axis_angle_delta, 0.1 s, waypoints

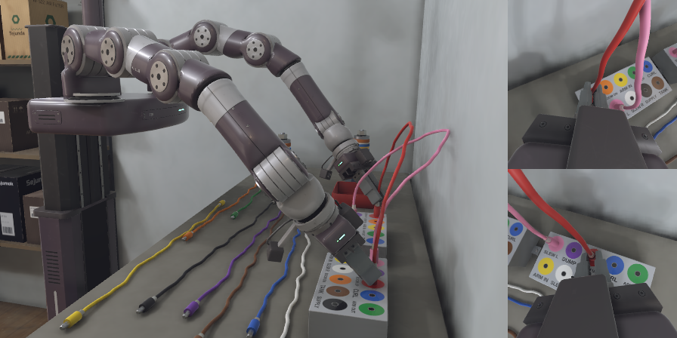R 672 -377 950, 58 33 -75, 49 -87 0, 13. L 682 7 976, 58 -41 -70, -59 -81 -1, 8. Base. Camera 679 -1087 1257, -26 94 -20, 96 27 0

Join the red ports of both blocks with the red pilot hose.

right position: 0.0 0.0 0.0; rotation: 0.41 0.91 0.01 0.1; gripper: 0.0
left position: 0.1 -0.2 -0.2; rotation: 0.43 -0.90 0.00 0.4; gripper: 0.0
base: 0.0 0.0 0.0
